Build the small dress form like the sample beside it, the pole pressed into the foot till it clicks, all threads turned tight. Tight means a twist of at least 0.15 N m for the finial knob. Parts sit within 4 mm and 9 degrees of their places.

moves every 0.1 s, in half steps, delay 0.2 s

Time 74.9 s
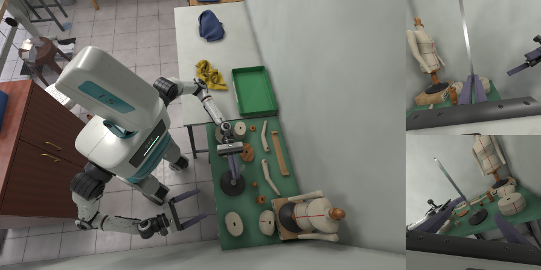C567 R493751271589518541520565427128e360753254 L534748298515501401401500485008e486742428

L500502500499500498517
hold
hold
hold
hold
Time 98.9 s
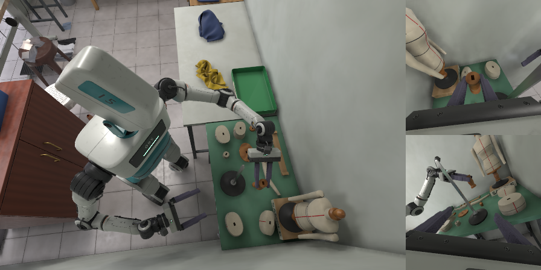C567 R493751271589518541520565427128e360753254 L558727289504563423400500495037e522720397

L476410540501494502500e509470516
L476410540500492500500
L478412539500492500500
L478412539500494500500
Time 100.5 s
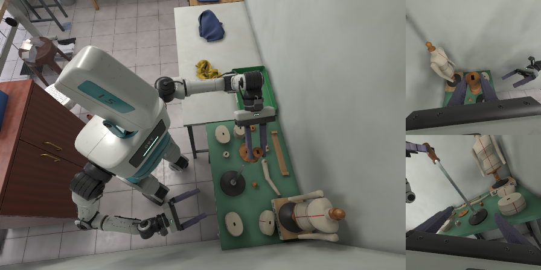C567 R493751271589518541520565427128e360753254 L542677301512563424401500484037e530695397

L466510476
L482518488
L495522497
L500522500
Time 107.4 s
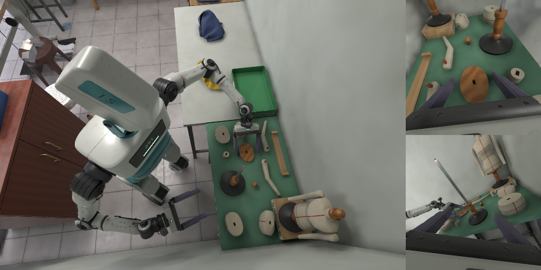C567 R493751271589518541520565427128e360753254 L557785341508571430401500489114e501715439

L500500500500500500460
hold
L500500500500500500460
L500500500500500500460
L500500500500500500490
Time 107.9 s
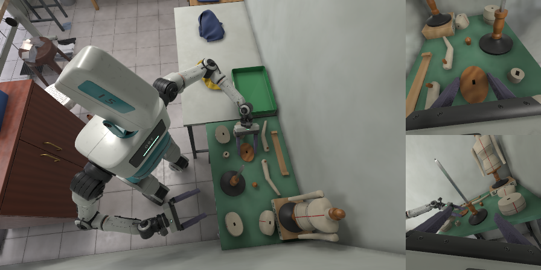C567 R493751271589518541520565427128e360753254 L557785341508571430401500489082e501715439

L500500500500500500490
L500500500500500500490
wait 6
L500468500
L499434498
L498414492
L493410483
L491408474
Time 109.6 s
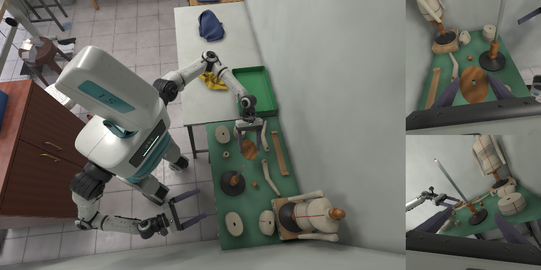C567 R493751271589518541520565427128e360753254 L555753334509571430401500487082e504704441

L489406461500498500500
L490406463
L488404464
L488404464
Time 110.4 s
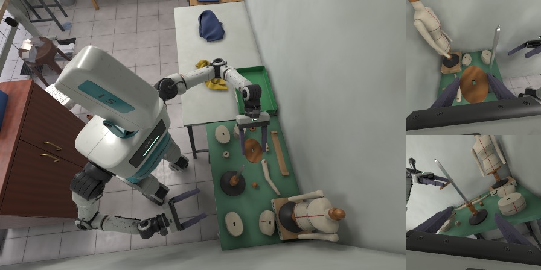C567 R493751271589518541520565427128e360753254 L550714319510571430401500486082e519704423

L488410466498498501500
L492444479
hold
hold
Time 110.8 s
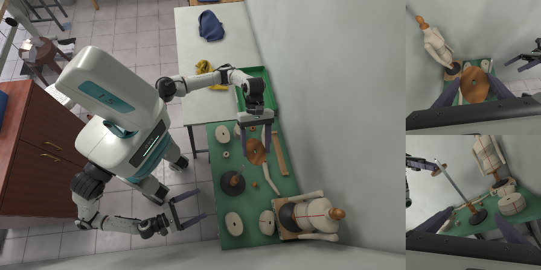C567 R493751271589518541520565427128e360753254 L548694311511571430401500484082e526697410

hold
L500500500
hold
L494486493
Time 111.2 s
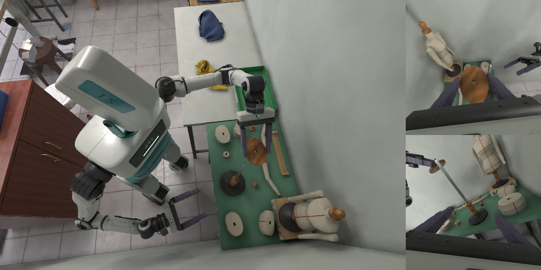C567 R493751271589518541520565427128e360753254 L548694311511570430401500484082e526698411

L481462478
L468456465
L459472457501500498500
L458490454
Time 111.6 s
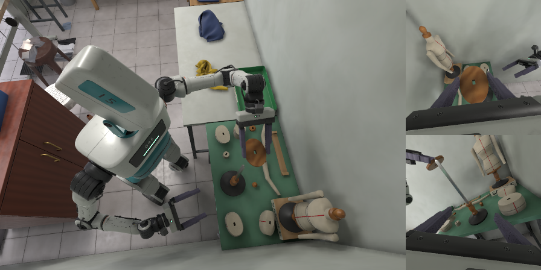C567 R493751271589518541520565427128e360753254 L544688307511571430401499484082e528694405

L458498454
L467506463
L480514479498502501500
L492520492
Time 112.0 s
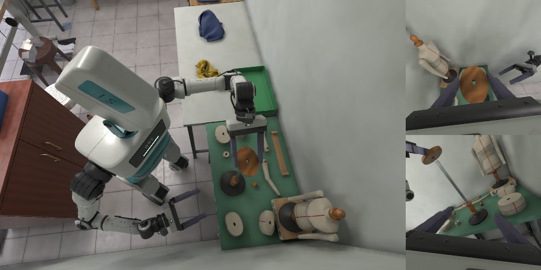C567 R493751271589518541520565427128e360753254 L535687297511571430401501484082e530692397

L499522498
L500522500
L500522500
L500518500
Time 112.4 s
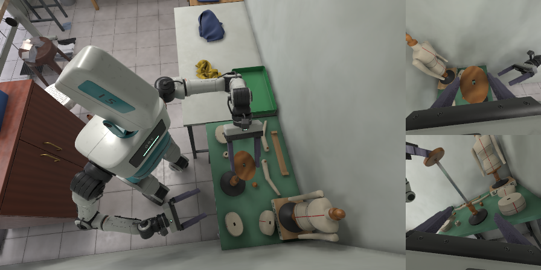C567 R493751271589518541520565427128e360753254 L535692296511570430401500485082e529695398

hold
L500502500502500499500
hold
hold
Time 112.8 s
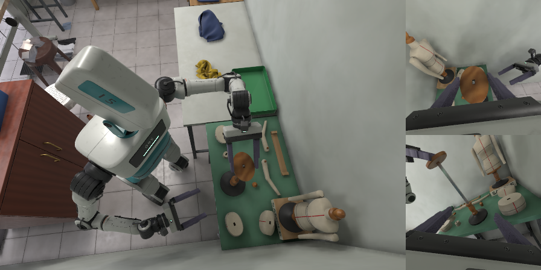C567 R493751271589518541520565427128e360753254 L535694296511571430401501485082e529696399

L500532500
L500564500
L500580500
L500578500
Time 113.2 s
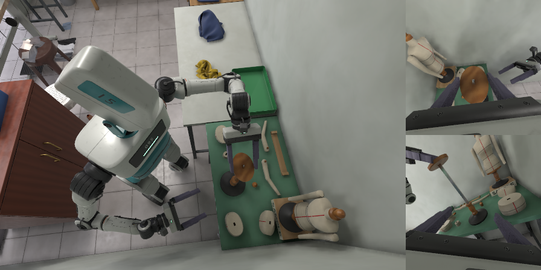C567 R493751271589518541520565427128e360753254 L535701296511571430401501485082e528700401

L500578500
L500576500
L500576500
L500578500
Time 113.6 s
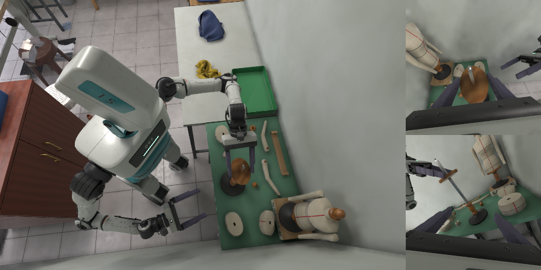C567 R493751271589518541520565427128e360753254 L535718296511571430401501485082e524708408

L500578500
L502576499
L502576499
L500576500
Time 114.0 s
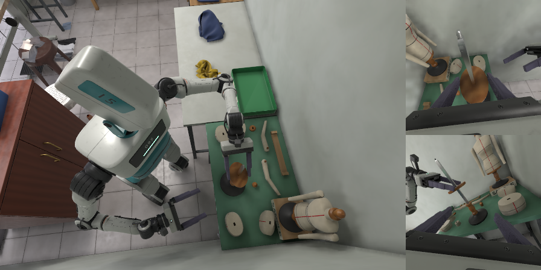C567 R493751271589518541520565427128e360753254 L535737296511571430401501485082e520715412

L500578500
L500574500
L502556499
L502538499
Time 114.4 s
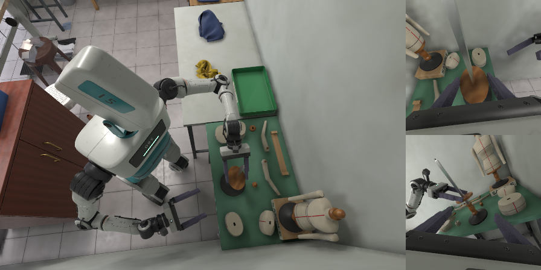C567 R493751271589518541520565427128e360753254 L535752296511571430401501485082e516721415

L502518499
hold
hold
L500502500500500500532
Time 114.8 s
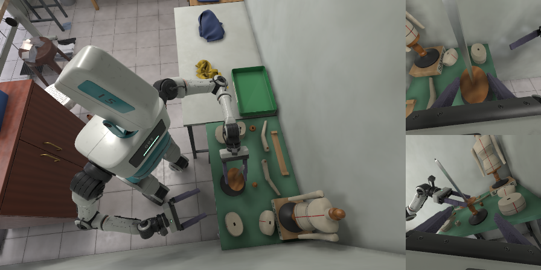C567 R493751271589518541520565427128e360753254 L535757296511571430401500485082e515722416

hold
hold
hold
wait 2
R492508508 L499488511
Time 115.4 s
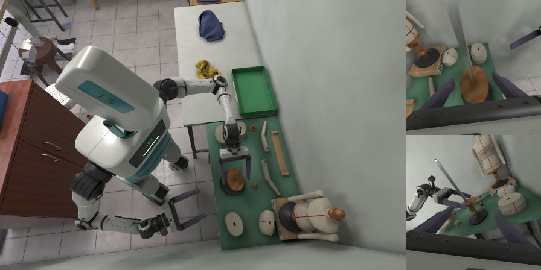C567 R493751271589518541520565427128e360753254 L535757296511571430401500485114e515723416

R479522520500498500500 L496470530
R467530532500496500500 L487454543501498502500
R466532534500494500500 L473446545503494503500
R474526526 L456444535506488507487
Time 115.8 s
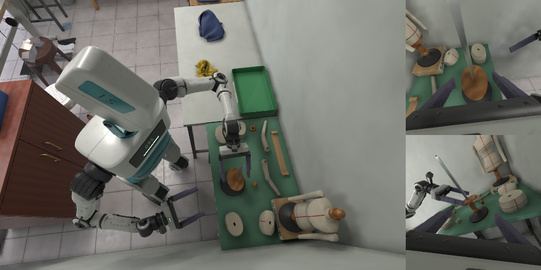C567 R489755275589518543521565427128e356752257 L533751302511571430401500485114e514718421

R489514511 L434448523510484512500
L421456499512480513500
R500500500 L422464472514476513500
L431480446513476511500
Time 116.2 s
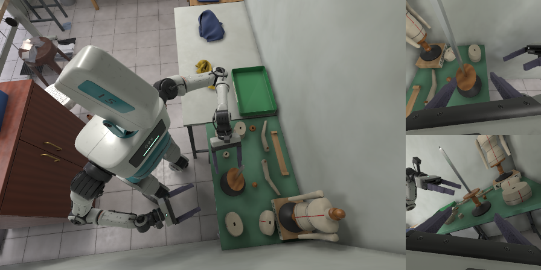C567 R486758278588518544523565428128e352751259 L518739305514577437405494471101e517715419

L447498428512478507500
L464516416509482504500
L483530409504484501500
L498540411502486499500
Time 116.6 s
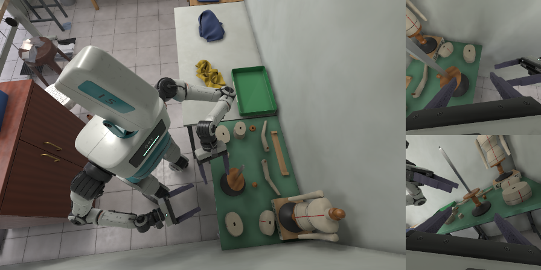C567 R486758278588518544523565428128e352751259 L508739289520582446411493455101e524719388

L511546414501488498500
L523554419500490494500
L533560424498492494500
L542564434496494495500
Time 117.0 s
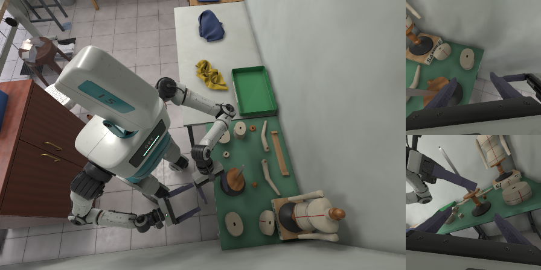C567 R486758278588518544523565428128e352751259 L511748273526582450415495448101e521722370

L550568440496494493500
L556570447495496491500
L560570454493496491500
L550556470494496493500
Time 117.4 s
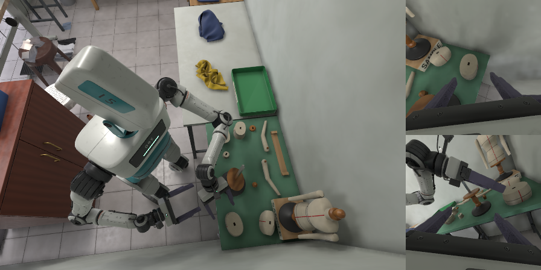C567 R486758278588518544523565428128e352751259 L521763259533580450417499444101e517726363

L525528487
hold
hold
hold
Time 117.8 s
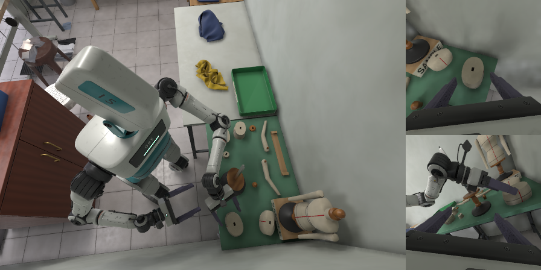C567 R486758278588518544523565428128e352751259 L527770255536578449418500443101e516728363

hold
L510522485
L521544469
L526552466
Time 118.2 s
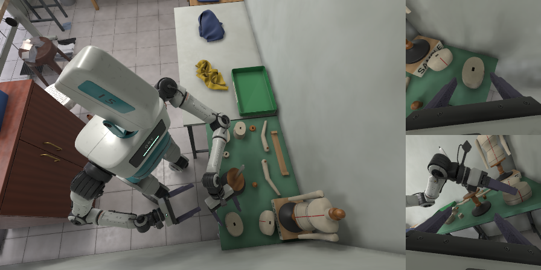C567 R486758278588518544523565428128e352751259 L529773253536578449418500443101e515729362

L524548466
L519542472499500498500
L513532480
L507516490
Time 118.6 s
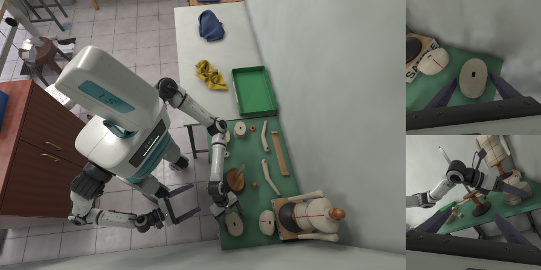C567 R486758278588518544523565428128e352751259 L533782247536578449418500442101e512730356

hold
hold
L498500501500500500460
L500500500500500500460
L500500500500500500460
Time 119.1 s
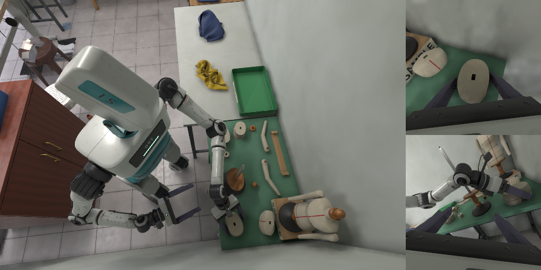C567 R486758278588518544523565428128e352751259 L534784246537578449418501443101e511731355

L500500500500500500460
L500500500500500500490
L500500500500500500490
L500500500500500500490
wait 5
L500466500
L499430502
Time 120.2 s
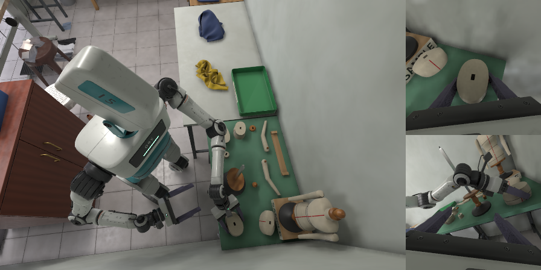C567 R486758278588518544523565428128e352751259 L534784246537578449418501443087e511731355

L490412509500502500500
L481410520500504500500
L471408531500504500500
L463410539500504500500e526468520
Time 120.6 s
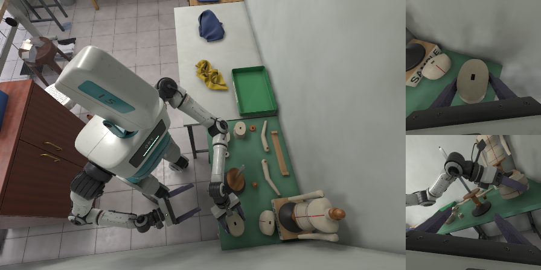C567 R486758278588518544523565428128e352751259 L532767248536577448417501444087e515725357

L459412547500504500500
L459418553502504501500
L456424560502506501500
L456426564500506500500
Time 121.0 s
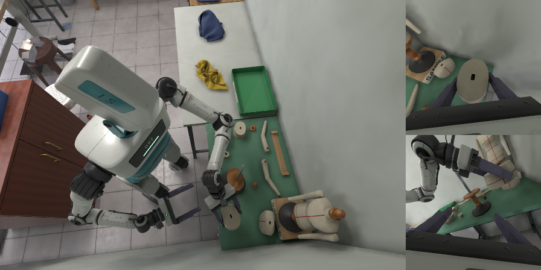C567 R486758278588518544523565428128e352751259 L523748258534577447416501446087e520719362

L457430570500506500500
L461432575
L466436578502504501500
L470438579502506499500e526448541
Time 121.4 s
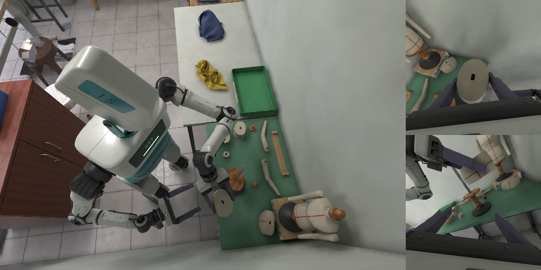C567 R486758278588518544523565428128e352751259 L515734270532577445413501450087e524714368

L479436581502506499500e530426554
L489430580502506501500e526424563
L503424572501506502500e517424570
L520420563501504502500e509426570
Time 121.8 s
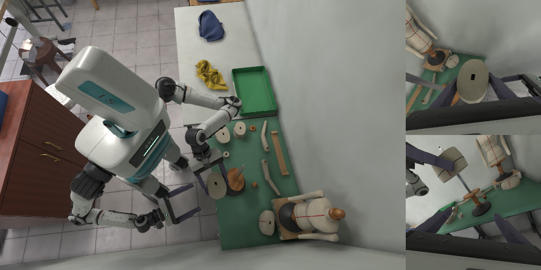C567 R486758278588518544523565428128e352751259 L509720288531577444412501453087e530701379

L536414548500504500500e503444557
L545416533500504500500e500460537
L530448517e499476519
L510480506
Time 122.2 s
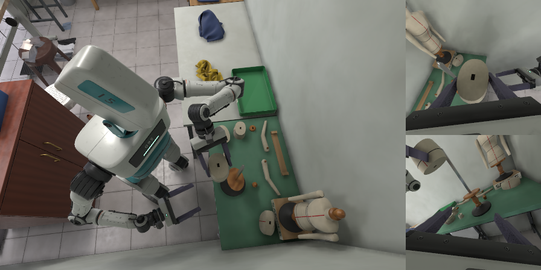C567 R486758278588518544523565428128e352751259 L514702300528577443410501457087e531689392

hold
hold
hold
hold
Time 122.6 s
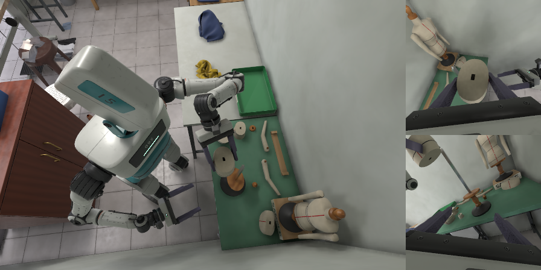C567 R486758278588518544523565428128e352751259 L517698302528577443410501457087e531688393

L513468496e499476496
L529438492e499450502
L542438488e498454499
L552456486500500500500e499478496
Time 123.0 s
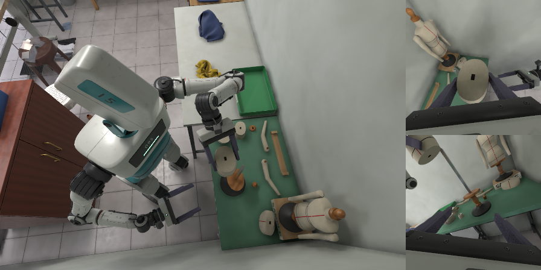C567 R486759278588518544523565428128e352750259 L521690300528578443410501457087e531682393

L560478483
L562496483
L549508489
L529516494
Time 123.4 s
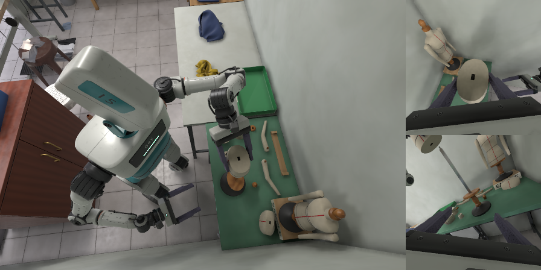C567 R486758278588518544523565428128e352751259 L534686297527578444409501458087e531680391

L513520496
L504524499500500500500
L500524500
L498522501
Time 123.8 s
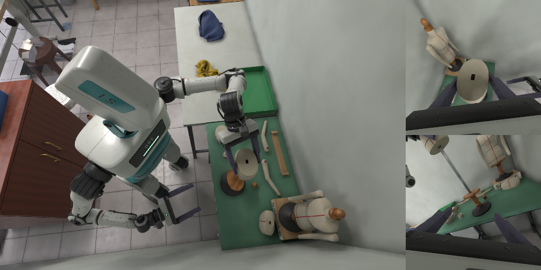C567 R486758278588518544523565428128e352751259 L536691296527578443409501457087e531683393

L500514500
hold
L500500500
hold
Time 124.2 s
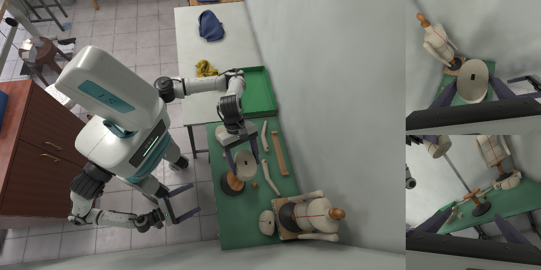C567 R486758278588518544523565428128e352751259 L536693297527578444409501457087e531685394

L500506500
L500536500
L500568500
L502582499
L500584500
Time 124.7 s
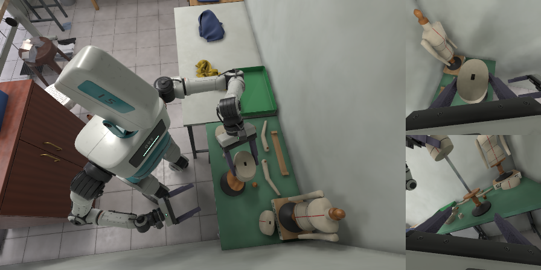C567 R486758278588518544523565428128e352751259 L536703297527578443410501457087e530689396

L500586500
L500586500
L500586500
L499584498
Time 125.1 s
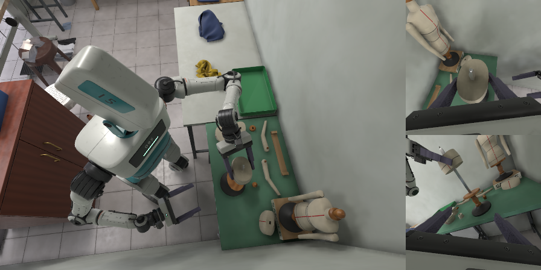C567 R486758278588518544523565428128e352751259 L536722297527578443410501457087e528699402

L499584498
L500584500
L502584499
L502580499
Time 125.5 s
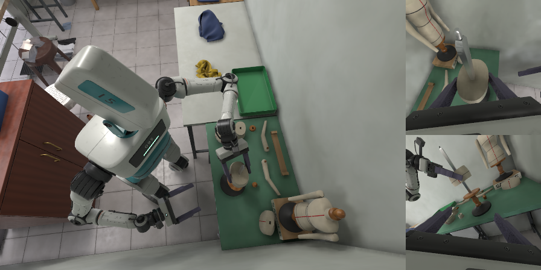C567 R486758278588518544523565428128e352751259 L536741297527578443409501458087e525707406

L500564500
L500546500
L500522500
hold
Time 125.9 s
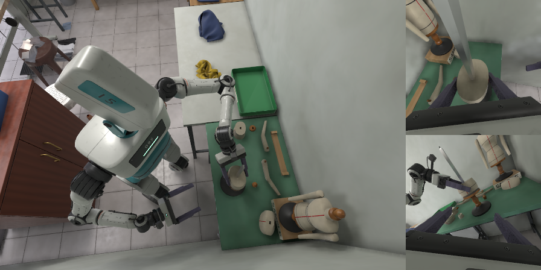C567 R486758278588518544523565428128e352751259 L536753297527578443409501457087e522713409

hold
L500504500500500500515
hold
hold
hold
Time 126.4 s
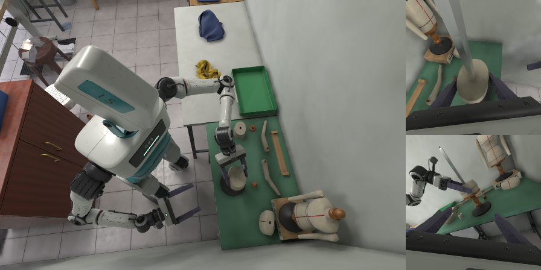C567 R486758278588518544523565428128e352751259 L536753297527577443409501458087e522713409

hold
hold
L496486509
L488464524
L483450544500502500500e496462545
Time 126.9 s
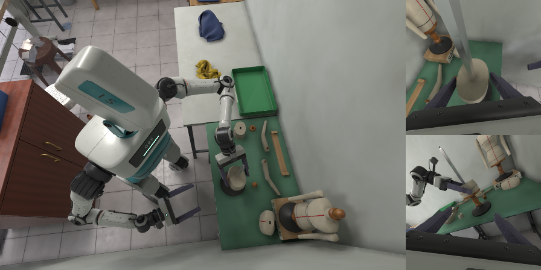C567 R486758278588518544523565428128e352751259 L536753297527578443409501458102e522713410

L484446561500506500500
L488454576498510501500
L494468591498512501500
L503484601498514501500
